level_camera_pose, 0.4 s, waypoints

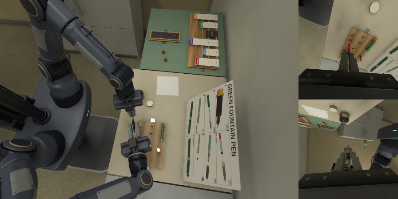R -94 693 189, -17 26 95, -95 20 -23, 18. L -104 699 247, 5 96 -26, 98 0 18, 5. Base. Camera 895, -4 91 41, 100 4 0
R477673297483526595405520477018 L474675312505596474598500518005 B500500500

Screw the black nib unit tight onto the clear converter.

R476673297483526595405520477005 L474675312505596474598500518000
